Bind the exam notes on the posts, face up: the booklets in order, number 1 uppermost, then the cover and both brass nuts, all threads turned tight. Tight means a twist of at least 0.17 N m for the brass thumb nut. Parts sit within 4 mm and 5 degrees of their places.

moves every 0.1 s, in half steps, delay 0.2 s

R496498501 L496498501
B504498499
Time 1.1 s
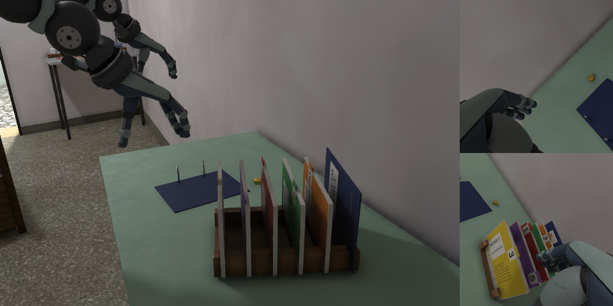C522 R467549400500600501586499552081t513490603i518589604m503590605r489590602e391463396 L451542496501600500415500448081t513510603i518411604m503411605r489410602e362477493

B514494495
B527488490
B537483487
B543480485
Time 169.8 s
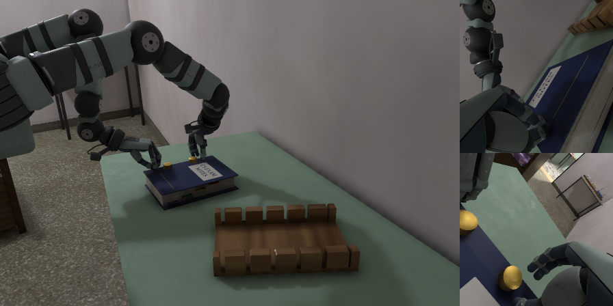C522 R472606517499600500449500586034t512516604i520563605m505562605r492534555e453517459 L443606496539592504409540491000t511459602i517456606m504458603r490458602e401511524

R467500443t512507501
R511498457t510509500 L495524497
R551502480t503503500
R564504514t499500500
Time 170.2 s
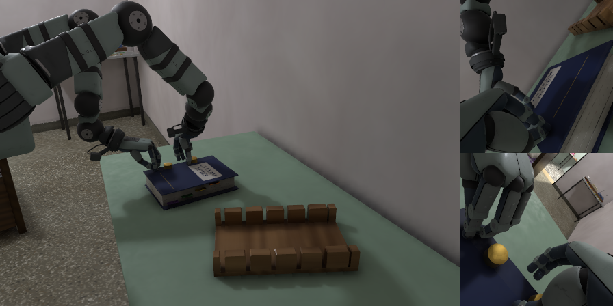C522 R464605508500600500449500586035t512515604i520563605m505562605r492534555e448508461 L443606496540592504409540491000t511459602i517456606m504458604r490458602e401511524

R558502542 L495526497
R527504550
R487502547
R450500521
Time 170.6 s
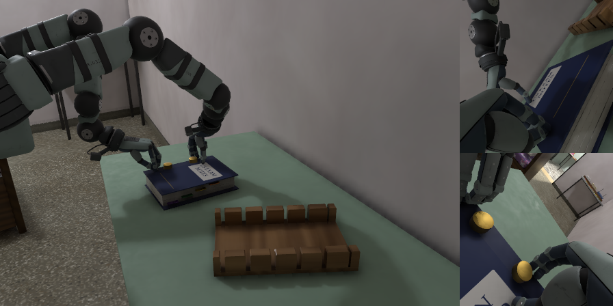C522 R475606513499600500449500586034t513516604i520564605m505563605r492534555e454515457 L443606496540592504409540491000t511459602i517456606m504458603r490458602e401511523

R434500489
R447500458
R467502443t511507501
R511500457t509510500
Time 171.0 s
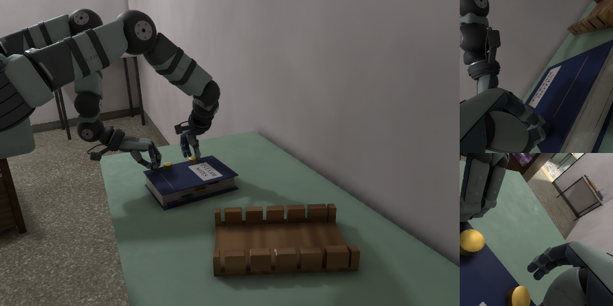C522 R465606512500600500449500586041t506509604i520563605m505563605r492534555e448510461 L443606496539592504409540491000t511459602i517456606m504458603r490458602e401511524

R551500480t503503500
R564502514t500501500
R555502539t499499500
R514502526t499499500
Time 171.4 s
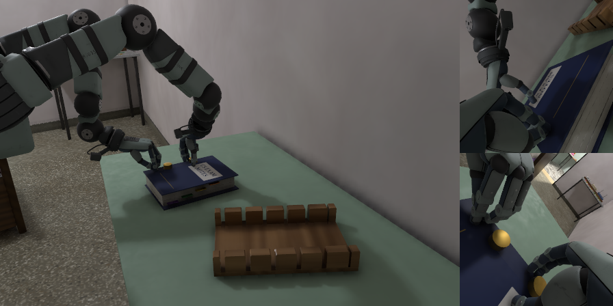C522 R469605507499600500448499586035t514517604i520563605m507567606r492534555e451510458 L443606496540592504409540491000t511459602i517456606m504458603r490458602e401511523

R472502503t499499500
R467500496
L495524497
hold
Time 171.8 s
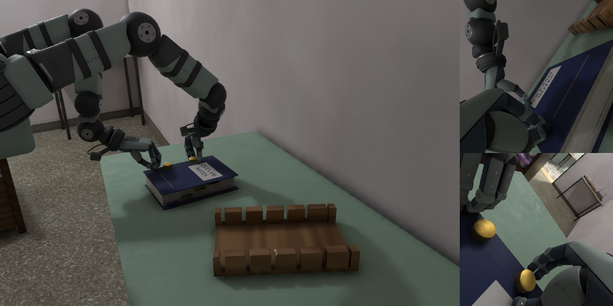C522 R470606511500600500449500586034t513516604i520563605m505562605r492534555e451512459 L443606496540592504409540491000t511459602i517456606m504458603r490458602e401511523

L495526497
R500502500500494500500
R499500502500464500500
R499500502502434501500
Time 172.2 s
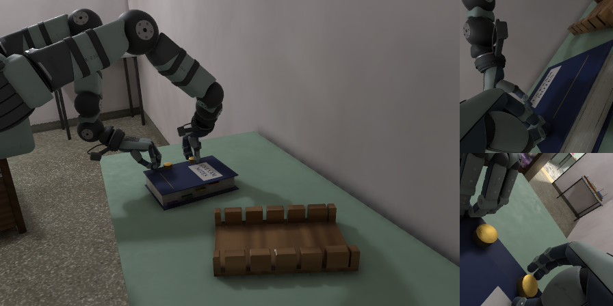C522 R470605511500600500448500586034t513516604i520563605m505562605r492534555e451512459 L443606496539592504409540491000t511459602i517456606m504458603r490458602e401511523

R499502502501424503500
R499502502500424500500e526608486
R503502499501424498500e513606491
R505502498501424498500
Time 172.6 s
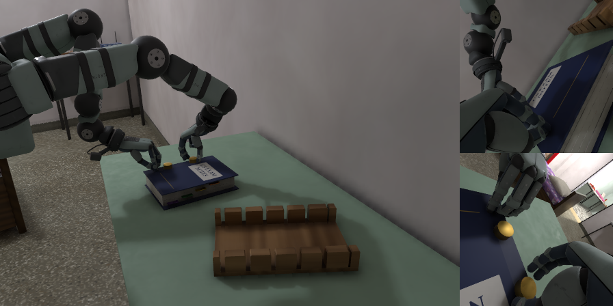C522 R469606512499600500411499546034t513516604i520563605m505562605r492534555e457531457 L443606496539592504409540491000t511459602i517456606m504458603r490458602e401511523

R504500497499444502500
R498500499498474504500
hold
hold
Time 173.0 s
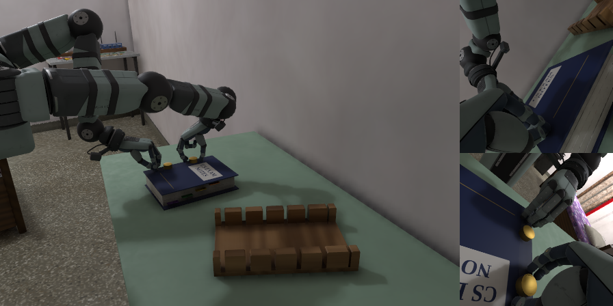C522 R470606511499600500400499507033t513516604i520563605m505562605r492534555e455545458 L443606496540592504409540491000t511459602i517456606m504458603r490458602e401511523

hold
hold
Rt499499500
hold
R498502499
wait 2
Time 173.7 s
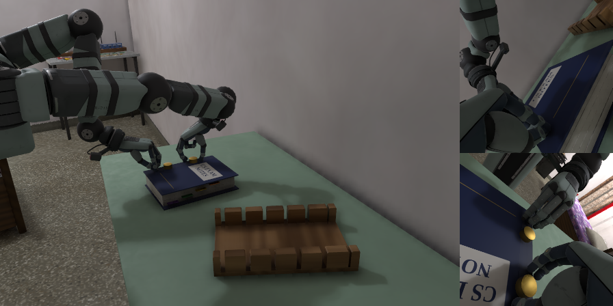C522 R470606511499600500400499507034t512516604i520563605m505562605r492534555e455545459 L443606496540592504409540491000t511459602i517456606m504458603r490458602e401511523

hold
R501502498501500498500t500504500i500496500m500496500
R500502496t500505500i500495500m500495500
R500502496t500505500i500495500m500495500
Rt501505500i500495500m500495500
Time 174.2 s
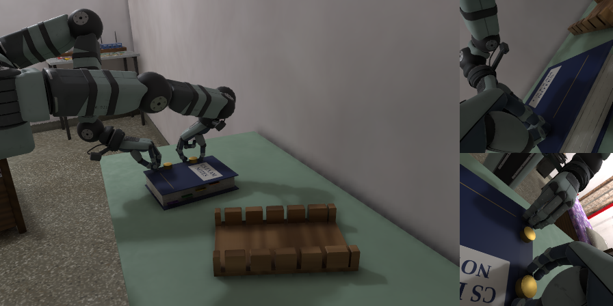C522 R470606511500600500400500507033t512516604i520562605m505562605r492534555e455544458 L443606496540592504409540491000t511459602i517456606m504458603r490458602e401511523

Rt501505500i500495500m500495500
Rt501505500i500495500m500495500
Rt501506500i500495500m500497500
Rt500506500i500495500m500500499
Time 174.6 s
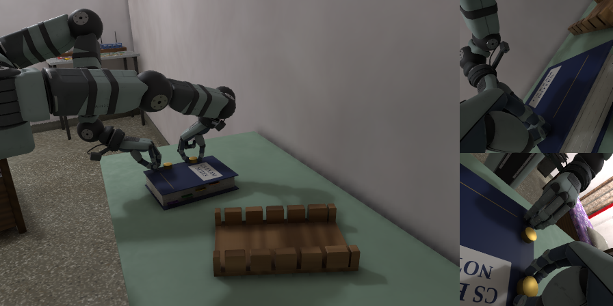C522 R470606511500600500400500507023t512520605i520555605m505555605r492534555e455544458 L443606496540592504409540491000t511459602i517456606m504458603r490458602e401511523

Rt500502500i500498500m500498500
Rt501513496i499494498m500493497r500500499
R500504500500504500500t503524491i498489496m499487495r500500497
R500504500500524500500t503528489i498487495m499486494
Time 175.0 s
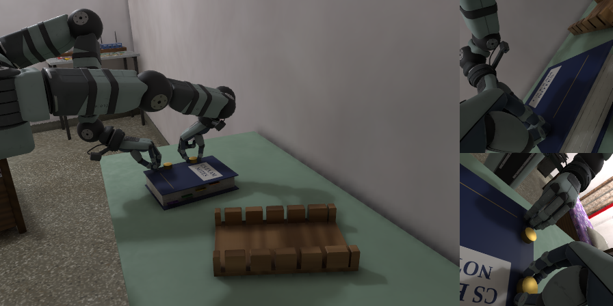C522 R470605511500600500400500507019t512522605i520552606m505554606r492534555e455543458 L443606496540592504409540491000t511459602i517456606m504458603r490458602e401511523

R500504500500546500500t503529488i498486494m499485493
R499504502500556500500t504530487i497486494m499484493r500500498
R499504502499556502500t507530487i497488495r500500498
R501502503499544502500m499483492r500500498
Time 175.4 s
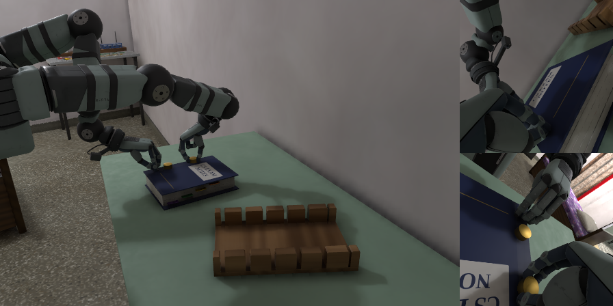C522 R470606511501600500404501529015t509524604i521549605m505554605r492534552e457540456 L443606496540592504409540491000t511459602i517456606m504458603r490458602e401511523

R501502503500530500500
R502502501500522500500t510530487r500500498
R502502501500520500500
R502502501498520499500
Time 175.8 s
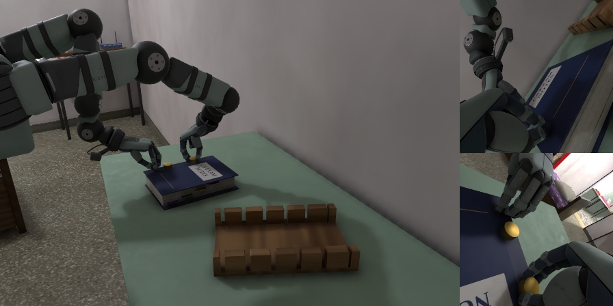C522 R469606511500600500417500555014t508524604i520548605m505554605r492534550e456528458 L443606496540592504409540491000t511459602i517456606m504458603r490458602e401511523

R502502501498522499500t511530487r500501498
R502502501500522500500
R502502501500520500500
R502502501498520499500
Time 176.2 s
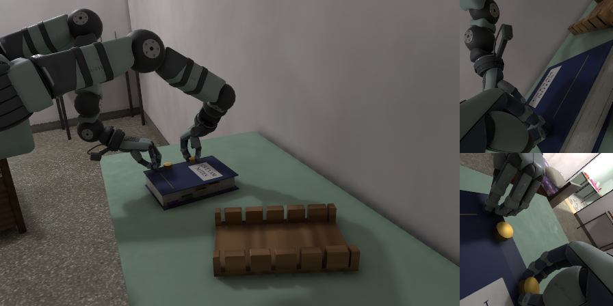C522 R469606511500600500426500567014t508524604i520549605m505554605r492535548e453522460 L443606496540592504409540491000t511459602i517456606m504458603r490458602e401511523

R504502500498520499500
R500500500500494500500t512530486i497488495r500501500
hold
hold
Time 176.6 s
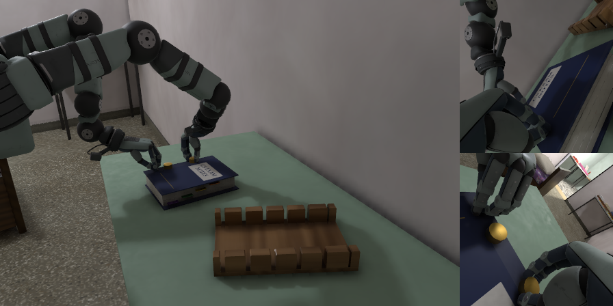C522 R469606511500600500434500575014t509524604i520549605m505554605r492535547e452518461 L443606496540592504409540491000t511459602i517456606m504458603r490458602e401511523

R500500500500500500500
hold
Rt504517494i499493497m500490496 Lt502495498i500509496m500503500r500499500
Rt499501500i500499500m500499500 Lt502504500i501500499m500497501r500494500
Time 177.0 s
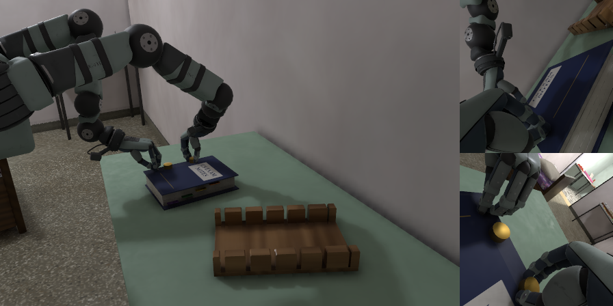C522 R469606511500600500430500571014t513525604i520549605m505554605r492536547e452519460 L443606496540592504409540491000t511459602i517456606m504458603r490458602e401511523

Rt498499500i500501500m500501500 Lt501514503i501493500m500490502r500493500
Lt501518503i500490500m500488502r500490500
Rt499500500i500501500m500501500 Lt501519504i500488500m500488502r500492500
Ri500501500m500501500 Lt501522505i500488500m500492501r500493500
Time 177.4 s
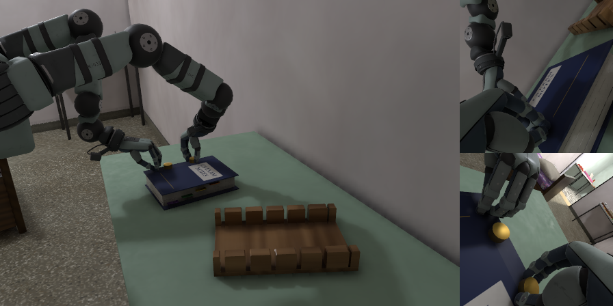C522 R469606511500600500430500571018t512522605i520551605m505555606r492536547e452519460 L443607496540592504409540491000t512459600i518453605m504454604r490452602e401511523

Rt499496500i500504500m500504500 Lt501526506i500488501
Rt500493499i500511499m500509499r500499504 Lt502530507i500497500
Rt500490499i500512499m500509499r500498505 Lt502534507i500502500
Rt501493500i500508500m500505500r500498506 Lt502537507
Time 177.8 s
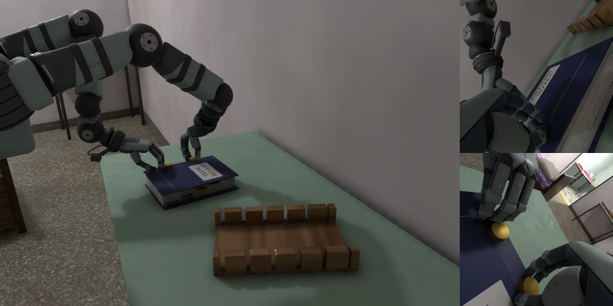C522 R469606511500600500430500571023t512521605i520554605m505558606r492536547e452519461 L443607496539592504409539491004t512460598i518441605m504445605r490444602e401511523

Rt501498500m501500500r500499504 Lt502540507m499497501
Rr500500503 Lt503543506i500501500
R498488499t501502500 L492510494t503544505e500510509
R500462500r500500501 L491486496t504545505e490496522
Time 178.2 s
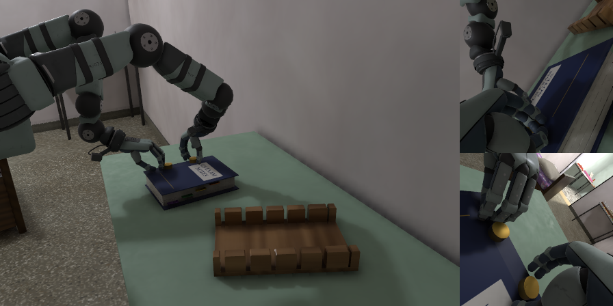C522 R469606511500600500430500571038t512513604i520564605m505564605r492534554e452519461 L444607496540592504409540491005t513462599i518444605m503446605r490444602e401511523

R499442497 L489466495t504543503m500497501e484478521
R497432492 L488452497t503535499m501500500
R498436481 L486444507t499514498
R502446459 L479442521t496481501m500502499
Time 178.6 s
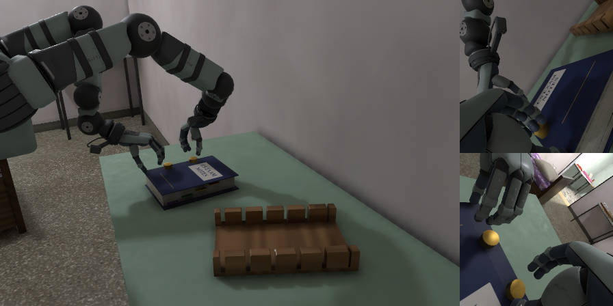C522 R470597511500600500430500571036t513515604i520564605m506564605r492534555e451514460 L443601496537593503408537491043t517499605i518444605m503443606r490444602e399509527

R503458442 L471450535t496472501
R503468431 L462462548t497475500m500501500e433470573
R504476425e504464462 L457472555e418490596
R504476425e506466459 L454474556e402506606
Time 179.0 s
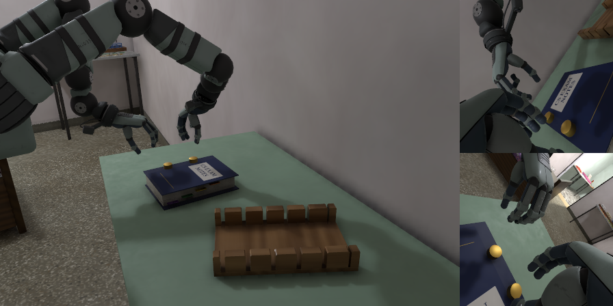C522 R471586501500600501430500571036t513515604i520564605m506564605r492534555e449502456 L438590502537593504408538491029t513486605i518444605m503444605r490444602e391498532

R502480439 L464478543e410516588
R499490469 L483490518e452514546
L495498502e490508513
Le501504503
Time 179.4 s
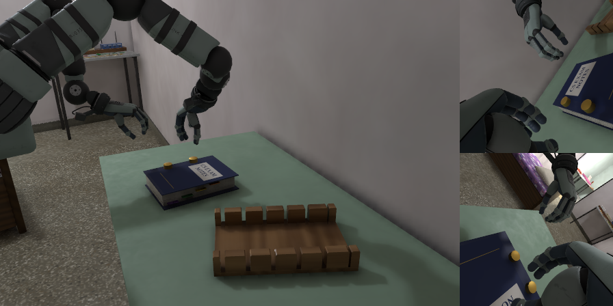C522 R472581487500600500430500571036t513515604i520564605m506564605r492534555e448494449 L430585513538592504408538491021t513477605i518444605m504444605r490444602e371497553

hold
hold
hold
R496498498
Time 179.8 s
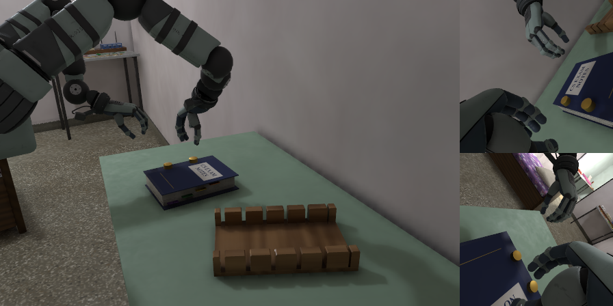C522 R472581486500600500430500571036t513515604i520564605m506564605r492534555e448494449 L430585513537593504408538491020t513477605i518444605m504444605r490444602e370497554

R496498498
hold
hold
hold
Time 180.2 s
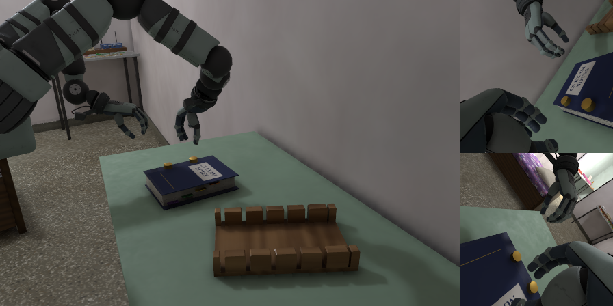C522 R472581486500600500430500571036t513515604i520564605m506564605r492534555e448494449 L430585513538593504408538491020t513477605i518444605m504444605r490444602e370497554

hold
hold
hold
hold
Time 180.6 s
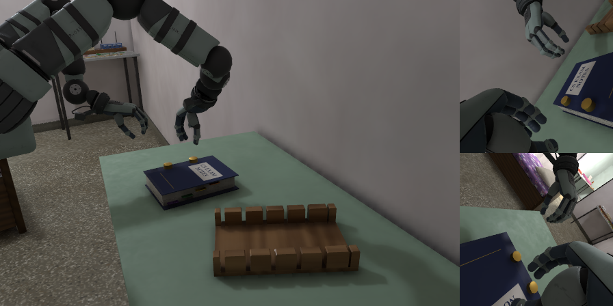C522 R472581486500600500430500571036t513515604i520564605m506564605r492534555e448494449 L430585513538593504408538491020t513477605i518444605m504444605r490444602e370498554

hold
hold
hold
hold
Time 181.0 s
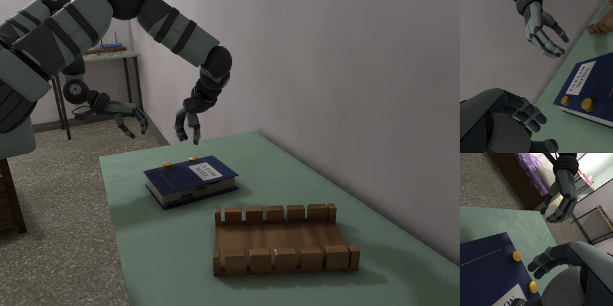C522 R472581486500600500430500571036t513515604i520564605m506564605r492534555e448494449 L430585513538593504408538491020t513477605i518444605m504444605r490444602e370498554

done
